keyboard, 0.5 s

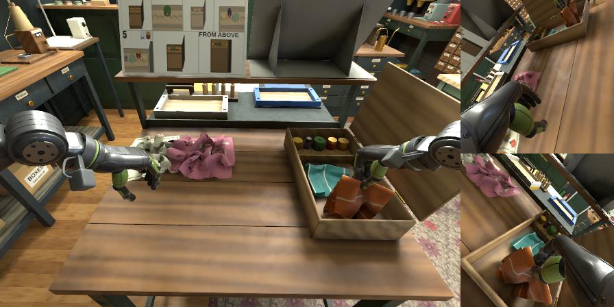R 337 404 370, 0 100 0, -26 0 97, 0, tips 13 36 125, 22 50 125, 5 52 127, -12 47 121, -28 49 109. L -200 384 322, -1 100 2, -71 1 -70, 36, tips 15 -21 125, 21 -72 125, 4 -72 125, -13 -73 122, -27 -75 109. Base. Head 0 40. Camera 538, 1 65 76, 100 -1 0

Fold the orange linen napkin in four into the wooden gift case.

R> d1 f35 w33 k2 q1 l1
